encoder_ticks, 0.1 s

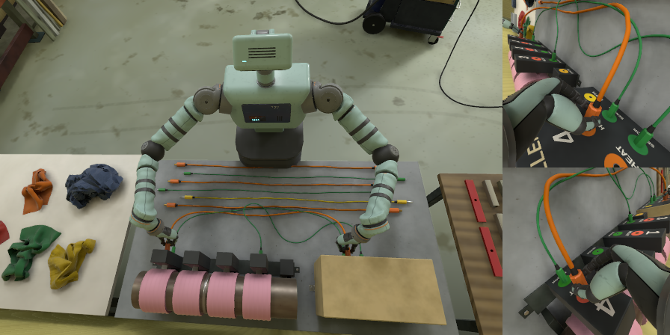R joints 47 59 -27 75 107 -92 -62, 571 -386 973, 43 -32 -85, -2 93 -37, 6, tips 15 26 104, 15 51 105, 5 38 53. L joints 47 55 -28 83 105 -89 -54, 568 307 972, 43 23 -87, 3 96 27, 6, tips 15 -26 104, 13 -52 105, 6 -37 53. Torso joints 293. Base. Camera 763 62 2059, -44 -11 -89, -6 99 -9
2584,2718,1742,2907,3264,1004,1337,6,15,26,104,15,51,105,5,38,53,2585,2670,1727,2990,3244,1040,1433,6,15,-26,104,13,-52,105,6,-37,53,293,0,0,2048

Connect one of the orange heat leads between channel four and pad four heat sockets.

2613,2703,1704,2906,3193,997,1360,0,15,52,92,18,24,91,5,38,53,2623,2655,1686,2975,3195,1015,1459,0,15,-53,92,19,-23,90,6,-37,53,293,0,0,2048
